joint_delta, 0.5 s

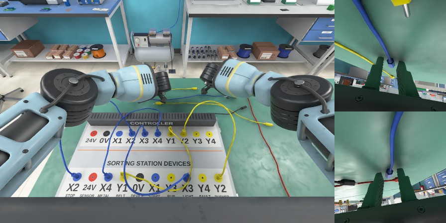R joints 103 11 -116 41 -119 85 -62, 671 -326 868, 15 -72 -68, 98 21 0, 25. L joints 106 -3 -123 47 -115 84 -58, 660 158 866, 35 64 -68, -88 48 0, 25. Torso joints 451. Base. Head 0 51. Camera 164 0 1359, 63 0 -78, 0 -100 0

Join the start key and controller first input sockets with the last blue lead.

R498501502498502495499475 L497498499494499498498475 B500500500
